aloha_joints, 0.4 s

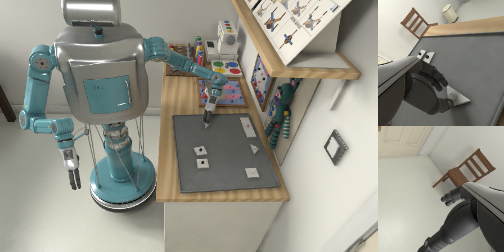R joints 12 26 -27 127 5 -88 36, 422 -185 46, 0 0 -100, 100 0 0, 96, tips 15 -12 123, 21 106 124, 4 106 125. L joints -40 31 56 112 87 -79 -64, 206 494 50, 0 0 -100, -82 57 0, 27, tips 15 -26 125, 24 -68 126, 7 -68 126. Torso joints 313. Base. Camera 1211 4 986, -69 26 -67, 30 95 6
[-0.706, 0.541, 0.974, 1.958, 1.518, -1.374, -1.119, 0.28, 0.015, -0.026, 0.125, 0.024, -0.068, 0.126, 0.007, -0.068, 0.126, 0.206, 0.447, -0.463, 2.225, 0.090, -1.528, 0.622, 1.00, 0.015, -0.012, 0.123, 0.021, 0.106, 0.124, 0.004, 0.106, 0.125, 0.313, 0.000, 0.000, 0.000]

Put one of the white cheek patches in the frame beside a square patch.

[-0.699, 0.536, 0.960, 1.947, 1.512, -1.365, -1.133, 0.26, 0.015, -0.029, 0.125, 0.024, -0.065, 0.126, 0.007, -0.065, 0.126, 0.206, 0.448, -0.463, 2.225, 0.091, -1.528, 0.622, 1.00, 0.015, -0.012, 0.123, 0.021, 0.106, 0.124, 0.004, 0.106, 0.125, 0.313, 0.000, 0.000, 0.000]
